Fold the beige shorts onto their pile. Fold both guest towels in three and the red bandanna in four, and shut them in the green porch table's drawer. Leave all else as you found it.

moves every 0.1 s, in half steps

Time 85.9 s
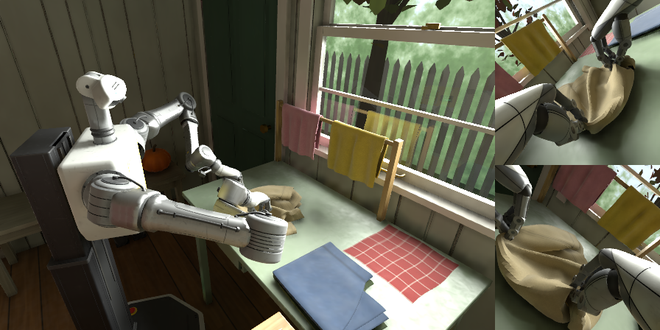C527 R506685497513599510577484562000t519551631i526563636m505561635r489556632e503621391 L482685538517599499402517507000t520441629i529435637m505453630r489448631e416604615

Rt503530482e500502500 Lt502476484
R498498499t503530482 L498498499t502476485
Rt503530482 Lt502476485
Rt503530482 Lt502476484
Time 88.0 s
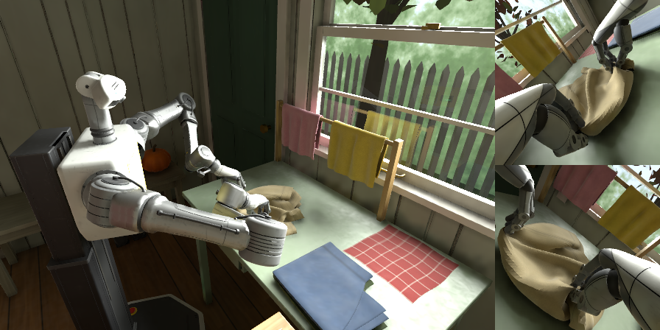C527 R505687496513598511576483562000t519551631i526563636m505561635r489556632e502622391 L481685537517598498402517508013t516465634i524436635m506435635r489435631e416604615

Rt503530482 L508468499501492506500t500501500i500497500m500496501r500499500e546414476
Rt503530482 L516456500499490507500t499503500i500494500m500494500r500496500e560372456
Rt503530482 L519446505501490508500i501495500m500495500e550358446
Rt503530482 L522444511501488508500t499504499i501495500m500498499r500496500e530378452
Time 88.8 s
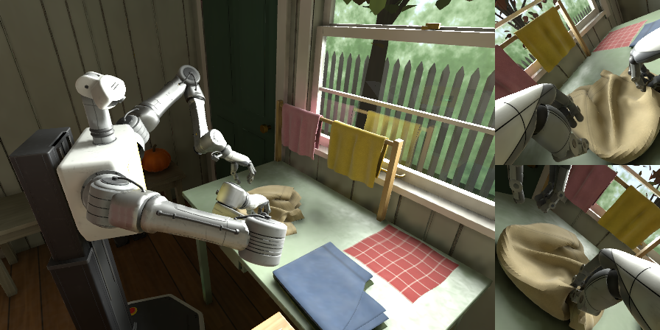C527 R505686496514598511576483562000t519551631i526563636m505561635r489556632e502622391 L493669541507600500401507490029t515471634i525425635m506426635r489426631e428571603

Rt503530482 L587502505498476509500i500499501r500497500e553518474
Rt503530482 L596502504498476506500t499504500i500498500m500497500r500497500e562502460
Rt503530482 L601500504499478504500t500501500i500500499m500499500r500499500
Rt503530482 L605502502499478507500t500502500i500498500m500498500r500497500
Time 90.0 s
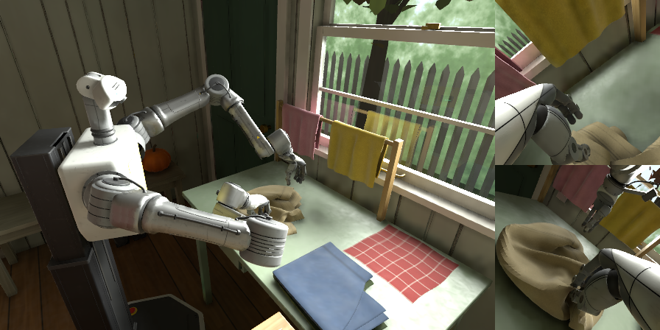C527 R505687496513598511576483562000t519551631i526563636m505561635r489556632e502622391 L549675544490599493418488445044t514479634i525419635m506419635r489418631e463576573

Rt503530482 L519532503500494500500e525532476
Rt503530482 L514528502500494500500
Rt503530482 L512526502499494502500
Rt503530482 L507518501
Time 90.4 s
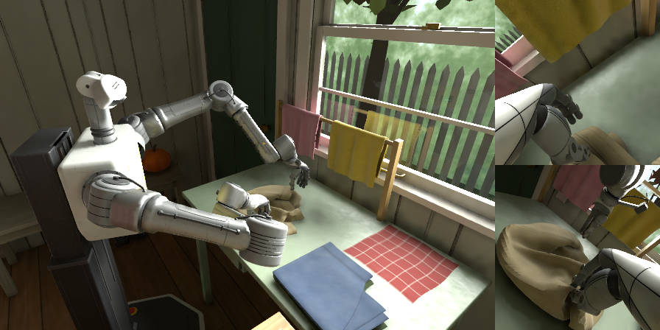C527 R505687496513598511576483562000t519551631i526563636m505561635r489556632e502622391 L552681544489599491420486441044t514479634i525419635m506419635r489418631e467582569

Rt503530482
Rt503530482
Rt503530482
Rt503530482 L498498499
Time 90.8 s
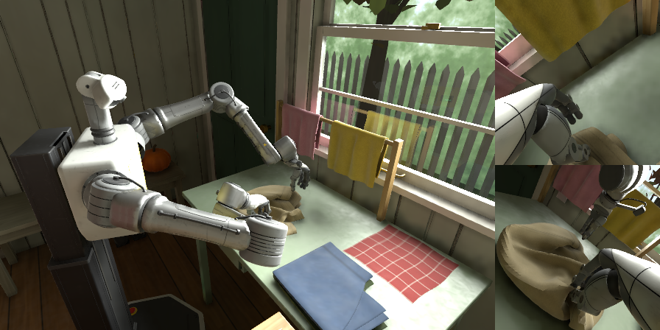C527 R505687496513598511576483562000t519551631i526563636m505561635r489556632e502622391 L553682544489599491421486441044t514479634i525419635m506419635r489418631e467583569

Rt503530482
Rt503530482 L496498502t500502500i500498500m500498500r500498500
Rt503530482 L489500509503500497500
Rt503530482 L482500519504500495500t500502500m500498500r500498500
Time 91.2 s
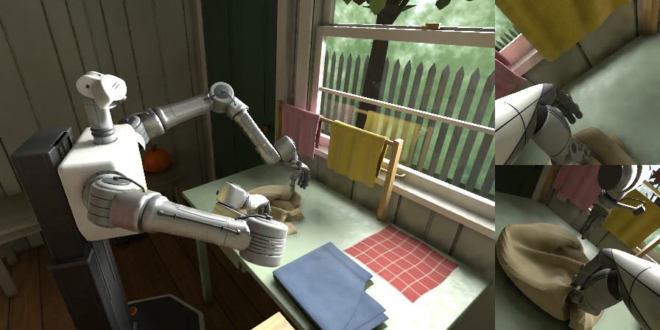C527 R505687496513598511576483562000t519551631i526563636m505561635r489556632e502622391 L552682545490599492420487441047t513481634i525417635m506418635r489417631e467583569

Rt503530482 L474502528504500495500t500503500i500498500m500498500r500498500
Rt503530482 L470502533504500495500m500498500r500498500
Rt503530482 L469504534504500495500t499503500i500497500m500497500r500497500e484500526
Rt503530482 L470506533503500497500m500498500e484498523
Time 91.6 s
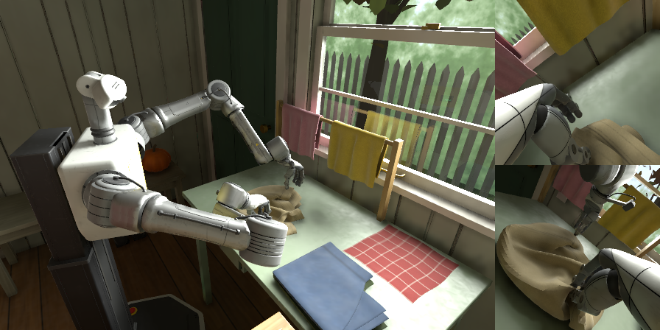C527 R505687496513598511576483562000t519551631i526563636m505561635r489556632e502622391 L547683552493600495420492440052t513483634i525415635m507415635r488414631e463582576

Rt503530482 L474506528503500497500t499504500i500496500m500496500r500496500
Rt503530482 L479506522503498497500
Rt503530482 L488512511t500502500m500498500
Rt503530482 L496520505501500498500
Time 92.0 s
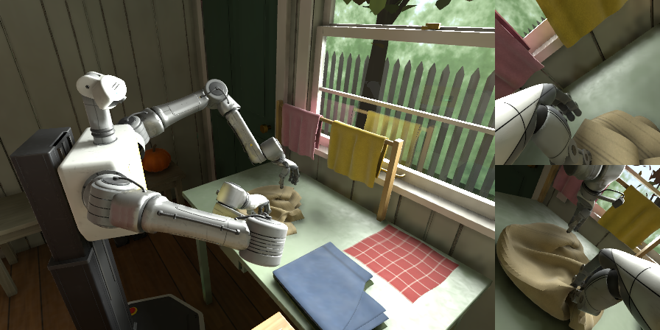C527 R505687496513598511576483562000t519551631i526563636m505561635r489556632e502622391 L543685557495600497420494440059t512487634i525411635m507411635r488411631e460582580

Rt503530482 L498526499
Rt503530482 L498528499
Rt503530482 L498528499
Rt503530482 L498526499
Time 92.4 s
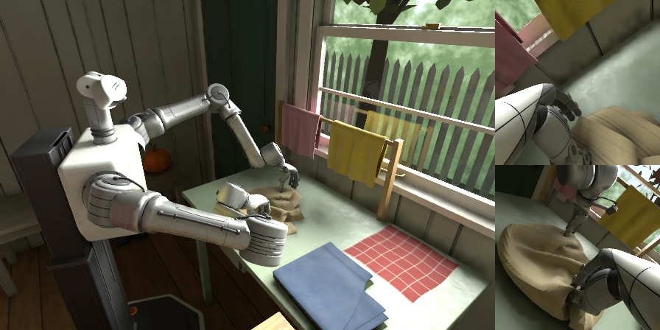C527 R505687496513598511576483562000t519551631i526563636m505561635r489556632e502622391 L543692557496600497420495440060t512487634i525411635m507411635r488411631e461587580

Rt503530482 L497524497e509520492
Rt503530482 L498518499e511516491
Rt503530482
Rt503530482
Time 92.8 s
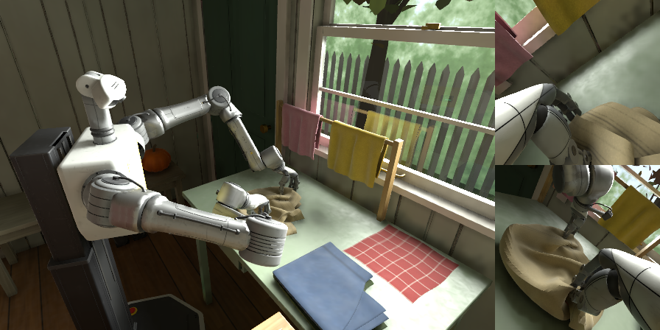C527 R505686496514598511576482562000t519551631i526563636m505561635r489556632e502622391 L543695557496600497420495440060t512488634i525411635m507411635r488411631e462589579

Rt503530482 L496506499
Rt503530482 Lt500497500i500502500m500502500r500502500
Rt503530482 Lt500495500m500501500r500505500
Rt503530482 Lt501488500i499506500m500503500r500506500
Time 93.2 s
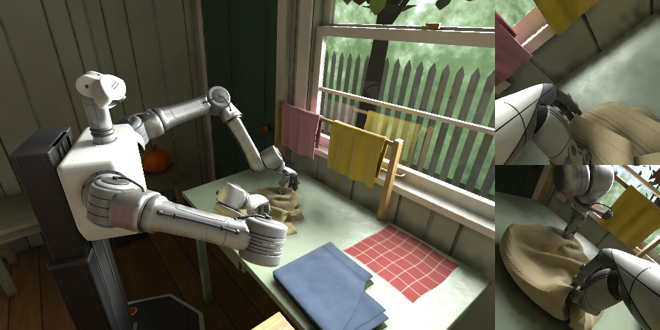C527 R505687496513598511576483562000t519551631i526563636m505561635r489556632e502622391 L543695557495600497420494440057t513486634i525413635m507412635r488414631e462589579

Rt503530482 Lt500498500i500501500m500501500r500501500
Rt503530482 Lt501488499i500506500m500504499r500503500
Rt503530482 Lt502476496i499512499m500508499r500504500
Rt503530482 L497504500t503464492i499519497m500511498
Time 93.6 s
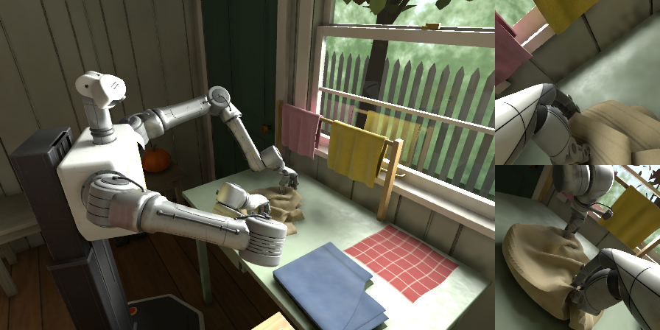C527 R505687496513598511576483562000t519551631i526563636m505561635r489556632e502622391 L543695556495600497420494440036t515474633i524424635m507419634r488418631e462589579

Rt503530482 L496504499t503465490i499518496m500511498r500505500
Rt503530482 Lt501480494m500509499r500507500
Rt503530482 Lt499496500i500506499r500509500
Rt503530482 Lt498504503i500503500m500503501r500508500
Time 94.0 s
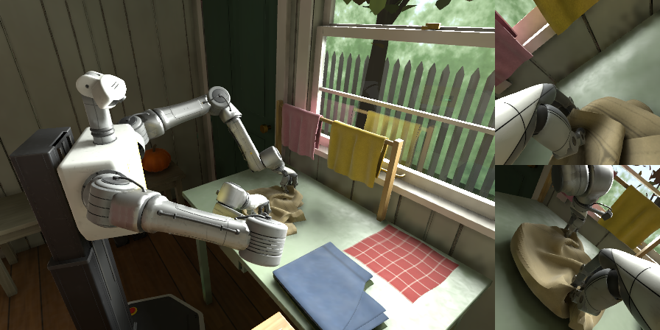C527 R505687496513598511576483562000t519551631i526563636m505561635r489556632e502622391 L543695557496600497420495440009t518456629i524431633m507429633r489427632e462589579

Rt503530482 Lt498506503i500502501r500506500
Rt503530482 Lt498506503i500501501r500504500
Rt503530482 L495504496t498509503i500499501m500499501r500500499
Rt503530482 Lt497513504i500495501m500496501r500495500
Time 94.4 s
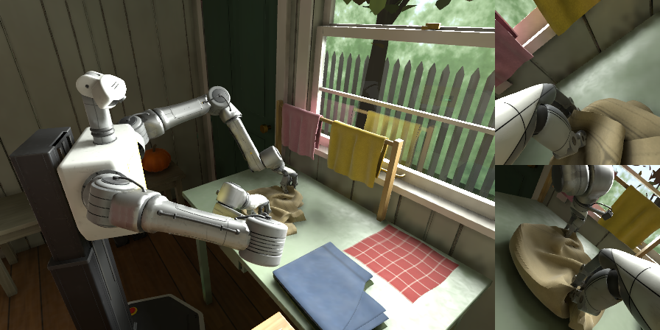C527 R505687496513598511576483562000t519551631i526563636m505561635r489556632e502622391 L543695556496600497420495440014t517459631i524430635m507429635r489430631e462589579

Rt503530482 Lt497516503i500494500m500495500r500493500
Rt503530482 L494506498t497516503i500495500m500496500
Rt503530482 Lt497516502
Rt503530482 Lt497515502
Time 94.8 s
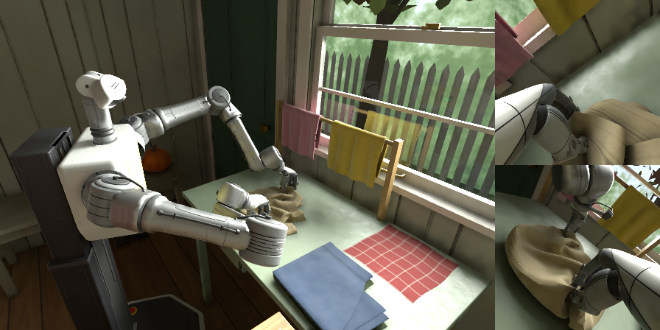C527 R505687496513598511576483562000t519551631i526563636m505561635r489556632e502622391 L543695556496600497420495440029t515469633i524424635m507424635r489424632e462589579

Rt503530482 Lt497514502
Rt503530482 Lt499505502i500502500m500501500r500502500
Rt503530482 Lt500499500r500504500
Rt503530482 Lt501488497i500507498m500503499r500505500
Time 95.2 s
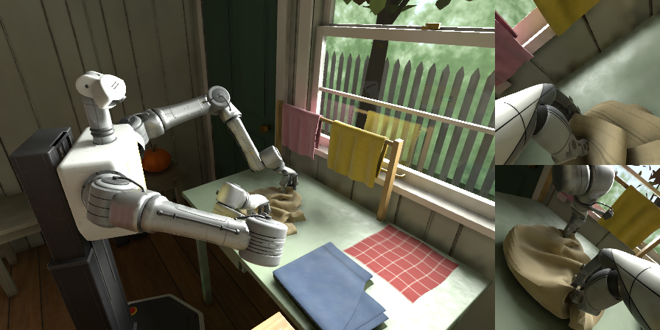C527 R505687496513598511576483562000t519551631i526563636m505561635r489556632e502622391 L543695556496600497420495440029t515471633i524426635m507425635r489426632e462589579

Rt503530482 Lt502479494i499512497m500506498r500504500
Rt503530482 L496506499t502474492i499514496m500508498
Rt503530482 Lt502473490i499515496m500509498r500502500
Rt503530482 Lt501481493r500503500
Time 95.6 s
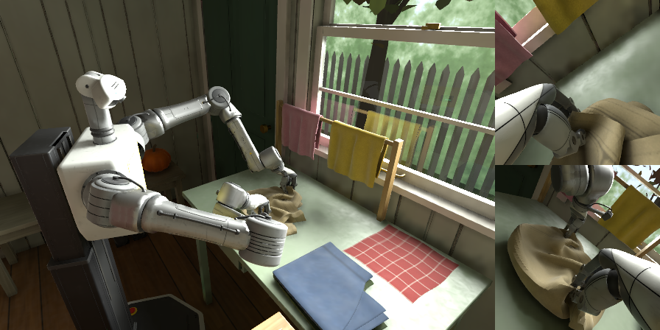C527 R505687496513598511576483562000t519551631i526563636m505561635r489556632e502622391 L542695556496600497420495440006t518456630i524435633m507432633r489430632e462589580

Rt503530482 Lt500487495i499509497r500504500
Rt503530482 Lt500492498i499506499m500503500r500505500
Rt503530482 Lt499495499i499505499
Rt503530482 L496504499t499497499i499505499m500502500r500503499
Rt503530482 Lt500490497i499509498m499504500r500503499
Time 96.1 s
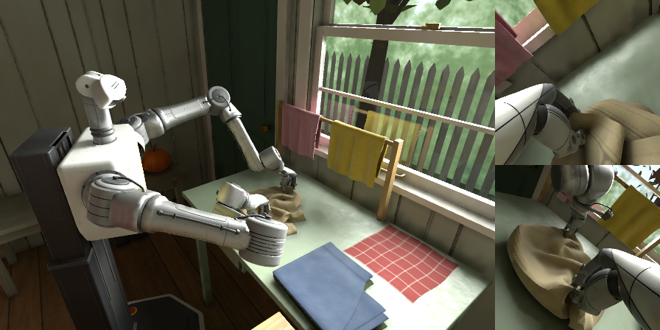C527 R505687496513598511576483562000t519551631i526563636m505561635r489556632e502622391 L542695556496600497420495440007t518457631i524434634m507433634r489435632e462589580

Rt503530482 L494504498t500490497
Rt503530482 Lt501484494i499512496m500506498
Rt503530482 Lt502475488i498517493m500509496r500503500
Rt503530482 L496504499t503473486i498519492m500510496
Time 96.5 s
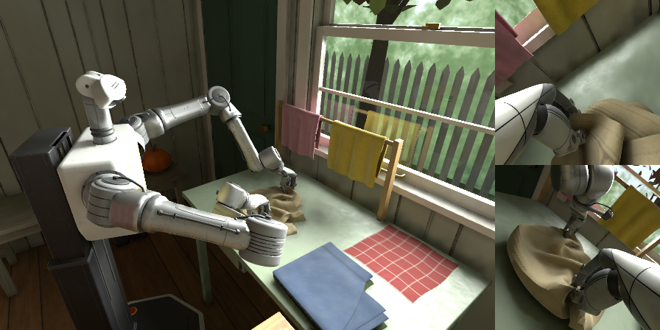C527 R505687496513598511576483562000t519551631i526563636m505561635r489556632e502622391 L542695556496600497420495440005t518456631i524435635m506434634r489436631e462589580

Rt503530482 L494504498t503471485i497520492m499510496
Rt503530482 Lt503471485m499511496
Rt503530482 Lt503470484i497521491r500502500
Rt503530482 Lt503470484i499522491m500511496
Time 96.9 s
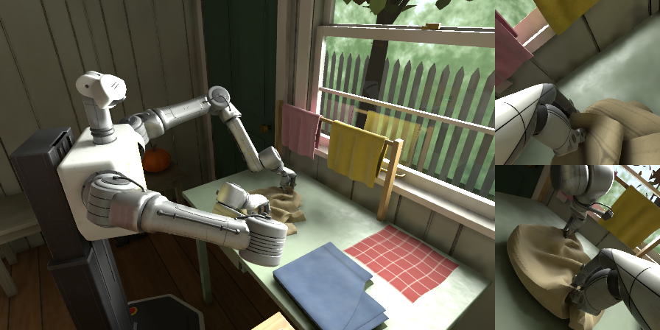C527 R505687496513598511576483562000t519551631i526563636m505561635r489556632e502622391 L542695556496600497420495440004t518455631i522435635m506435634r488438632e462589580

Rt503530482 Lt503470484m500511496r500502500
Rt503530482 Lt503470484i498523491
Rt503530482 Lt503469484m500513495r500502499
Rt503530482 Lt504469483r500503499
Rt503530482 Lt504468483i497523490
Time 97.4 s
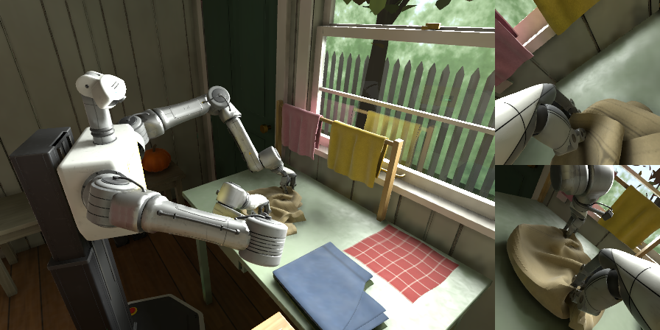C527 R505687496513598511576483562000t519551631i526563636m505561635r489556632e502622391 L542695556496600497420495440003t518455631i525436635m506435635r488439632e462589580

Rt503530482 Lt504468483m500513495
Rt503530482 Lt504468483i494523490
Rt503530482 Lt504468483i489520491m499515494r500503500
Rt503530482 Lt504468483
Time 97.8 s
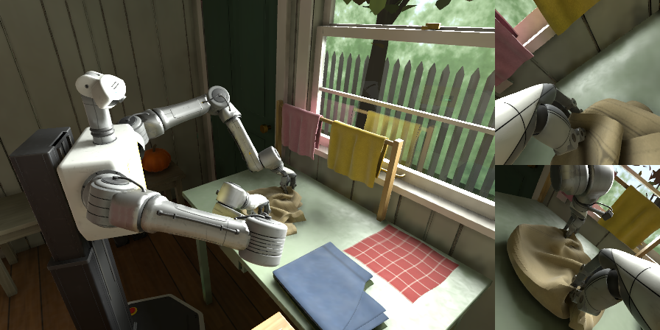C527 R505687496513598511576483562000t519551631i526563636m505561635r489556632e502622391 L542695556496600497420495440002t518454631i529437635m507434635r488440632e462589580

Rt503530482 Lt504468483i495524490
Rt503530482 L496506499t504468483i497525489
Rt503530482 Lt504468483
Rt503530482 Lt504468483i496525489
